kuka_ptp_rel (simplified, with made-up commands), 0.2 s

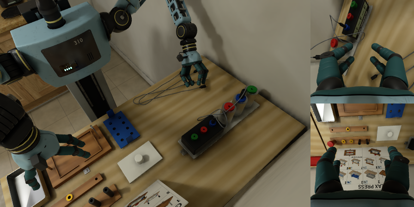R joints 129 26 -116 66 -56 98 125, 538 -184 316, 0 0 -100, 0 100 0, 112, tips 19 -66 131, 19 66 131, -19 66 131, -19 -66 131. L joints 35 120 -58 130 124 -15 10, 427 380 130, 66 -30 -69, -74 -40 -54, 41, tips 18 28 132, 19 -28 131, -19 -28 131, -19 28 131. Torso joints 697. Base. Camera 834 -44 776, -53 27 -81, 56 82 -9

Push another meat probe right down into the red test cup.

L: PTP_REL {A1 -4.06, A2 0.23, A3 6.86, A4 -2.41, A5 -3.49, A6 -13.13, A7 -2.90}
L: GRIP(40.8)
